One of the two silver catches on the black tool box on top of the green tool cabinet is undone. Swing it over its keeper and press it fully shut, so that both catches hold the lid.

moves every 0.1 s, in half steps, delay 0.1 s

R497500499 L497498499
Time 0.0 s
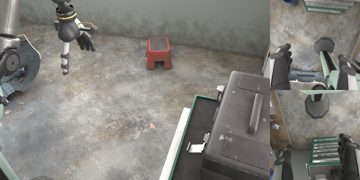C541 R396616356500600501536499593126t500425645i523574647m500574647r477574647e335555311 L444626435501600500465500406126t500576645i523426647m500426647r477426647e390561489

L504496507497492497500t500496500i500504500m500504500r500504500e492502509
L513494519489478493500t500493500i500508500m500508500r500508500e477506525
R496498501 L520492527484468491500t500490500i500510500m500510500r500510500e468510536
L521490531484466491500t500489500i500510500m500510500r500510500e479516543
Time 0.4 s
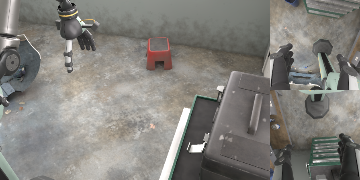C541 R397616356500600501536499593126t500425645i523574647m500574647r477574647e335555311 L447625437504600495475496403120t500570645i523432647m500432647r477432647e388562491

L520492529484466491500t500491500i500510500m500510500r500510500e485520543
L522494527482466491500t500493500i500510500m500510500r500510500e482522542
L520496527483468493500t500494500i500511500m500511500r500511500e486526540
L520496529483468493500t500494500i500511500m500511500r500511500
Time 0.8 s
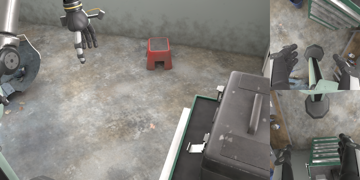C541 R397616357500600501536499593126t500425645i523574647m500574647r477574647e335555311 L452624444513598484500484401098t500560646i523445647m500445647r477445647e383566500

L518498528484468495500t500493500i500510500m500510500r500510500e491532541
L518500528482466496500t500492499i500504500m500504500r500504500e485528537
L520500527482466496500t500491499i500504500m500504500r500504500e488532540
L520502527480468496500t500491500e499540540
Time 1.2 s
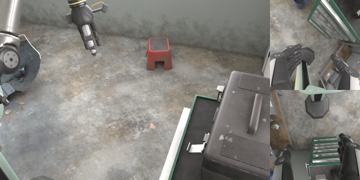C541 R397616357500600501536499593126t500425645i523574647m500574647r477574647e335555311 L457624450521595475523471407080t500553645i523455647m500455647r477455647e380573510

L519506525480470498500i500506500m500506500r500506500e494538538
L519506525481470500500t500501500i500501500m500501500r500501500e487532530
L518506523479468501500t500499500e494538532
L518508522479468501500t500496500i500501500m500501500r500501500
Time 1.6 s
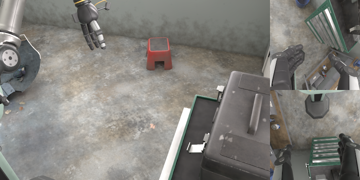C541 R397616357500600501536499593126t500425645i523574647m500574647r477574647e335555311 L462625456529590467544457421072t500547645i523458647m500458647r477458647e379580518

L518512522479470501500t500484498i500508499m500508499r500508499
L520514523478470503500t500499500i500499500m500499500r500499500
L522516520476470504500t500502500
L520516516478470505500e507552527
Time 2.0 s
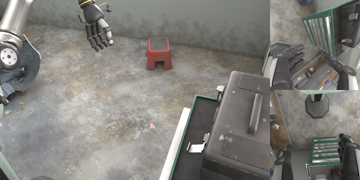C541 R396616357500600501536499593126t500425645i523574647m500574647r477574647e335555311 L467628462536584459561446442063t500541645i523460647m500460647r477460647e380592526

L519518513478472505500e497536518
L520520510477472508500e497538518
L522522509475474508500e510550518
L524524509475474508500
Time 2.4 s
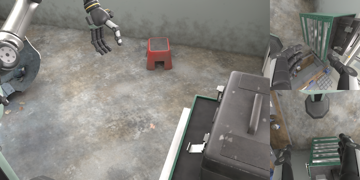C541 R396616356500600501536499593126t500425645i523574647m500574647r477574647e335555311 L473633465541578453574441467069t500544645i523457647m500457647r477457647e380602531

L525524504476474510500
L525526500475474513500
L526528496475474513500
L525528494475476513500
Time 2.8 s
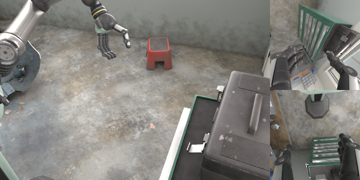C541 R397616357500600501536499593126t500425645i523574647m500574647r477574647e335555311 L479640466544572447583444494069t500544645i523457647m500457647r477457647e384614534

L526528489475478515500
L528530484476478516500
L531530479476478516500
L532530475475478519500
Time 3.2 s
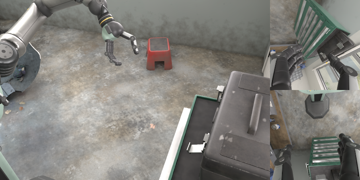C541 R396616357500600501536499593126t500425645i523574647m500574647r477574647e335555311 L486647463546567442588456518070t500544645i523457647m500457647r477457647e386620534

L532530468475480519500
L532530462475482521500
L534530455476482523500
L536530450476482523500
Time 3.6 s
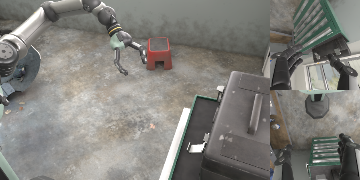C541 R396616357500600501536499593126t500425645i523574647m500574647r477574647e335555311 L494654456545562436589475539070t500544645i523457647m500457647r477457647e393626533

L538528443479482524500
L537526435479482526500
L536522425479484526500
L535522417482484527500
